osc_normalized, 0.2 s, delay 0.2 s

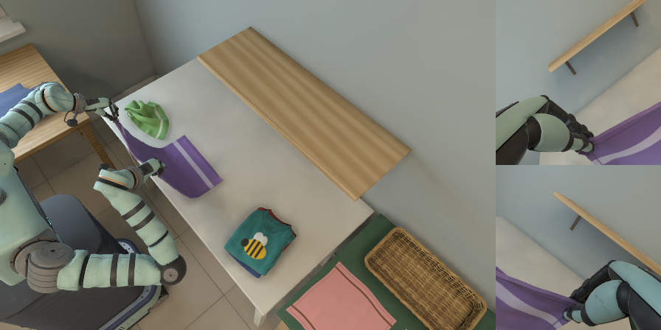R 444 -139 325, 21 21 -96, 98 0 21, 0, tips 12 32 106, 17 45 106, 3 43 106. L 445 128 336, 20 -21 -96, -98 0 -21, 0, tips 14 -35 106, 20 -43 106, 4 -42 106. Base. Camera 315 -739 1276, 33 39 -86, 77 -64 0

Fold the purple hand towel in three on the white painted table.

[-0.004, 0.004, 0.031, 0.010, -0.007, 0.000, 1.00, 0.000, 0.000, 0.000, 0.000, 0.000, 0.000, 0.000, 0.000, 0.000, -0.004, 0.003, 0.037, -0.008, -0.008, 0.000, 1.00, 0.000, 0.000, 0.000, 0.000, 0.000, 0.000, 0.000, 0.000, 0.000, 0.000, 0.000, 0.000]
